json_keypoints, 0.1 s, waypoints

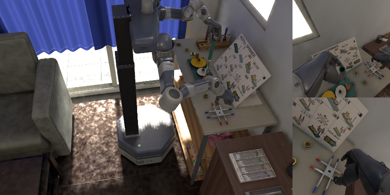R 433 -358 907, 0 -1 -100, 100 1 0, 40, tips 15 9 124, 15 84 126, 7 44 74, -10 41 66, -22 39 59. L 430 -61 1150, -6 -45 -89, -99 17 -2, 8, tips 15 -31 124, 15 -63 125, 6 -45 63, -10 -43 56, -22 -42 51. Base. Camera -152 -1248 2069, 9 65 -75, 99 -15 -2
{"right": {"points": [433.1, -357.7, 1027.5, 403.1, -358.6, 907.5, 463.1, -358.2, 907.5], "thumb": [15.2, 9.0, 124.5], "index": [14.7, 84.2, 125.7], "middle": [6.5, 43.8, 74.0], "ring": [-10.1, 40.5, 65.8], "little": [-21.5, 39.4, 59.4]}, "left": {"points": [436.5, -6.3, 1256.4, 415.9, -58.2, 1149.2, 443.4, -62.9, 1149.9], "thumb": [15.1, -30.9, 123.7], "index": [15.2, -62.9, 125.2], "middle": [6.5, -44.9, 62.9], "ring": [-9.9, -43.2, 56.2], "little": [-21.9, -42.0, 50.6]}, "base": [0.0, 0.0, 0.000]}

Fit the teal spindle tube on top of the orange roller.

{"right": {"points": [433.0, -356.3, 1027.2, 403.7, -358.9, 907.2, 462.6, -358.6, 907.3], "thumb": [15.1, 10.0, 124.5], "index": [14.6, 84.3, 125.7], "middle": [6.6, 43.8, 74.1], "ring": [-10.1, 40.1, 65.1], "little": [-21.3, 39.4, 59.5]}, "left": {"points": [437.7, -8.0, 1251.0, 421.0, -60.5, 1143.9, 440.8, -63.9, 1144.4], "thumb": [17.0, -48.6, 117.4], "index": [18.6, -45.3, 118.6], "middle": [6.4, -44.9, 62.8], "ring": [-10.0, -43.4, 56.1], "little": [-21.5, -42.1, 50.5]}, "base": [0.5, 0.2, 0.000]}
